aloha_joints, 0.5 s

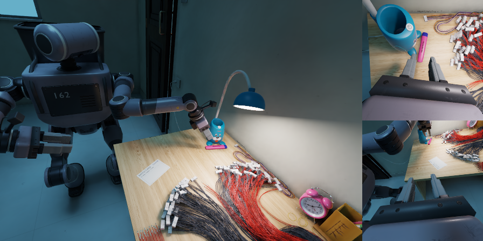R joints 61 20 -33 88 -77 82 -39, 474 -19 180, -10 91 -40, 99 10 -3, 42. L joints 89 -18 79 86 87 67 8, 490 548 94, 13 54 -83, 97 -24 0, 34. Torso joints 57. Camera 1026 92 588, -74 41 -53, 43 90 10
[1.551, -0.307, 1.379, 1.507, 1.522, 1.173, 0.143, 0.36, 1.066, 0.356, -0.580, 1.529, -1.342, 1.430, -0.689, 0.45, 0.057]

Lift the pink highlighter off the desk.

[1.484, -0.332, 1.388, 1.553, 1.590, 1.057, 0.102, 0.36, 1.066, 0.356, -0.580, 1.530, -1.342, 1.430, -0.689, 0.45, 0.057]
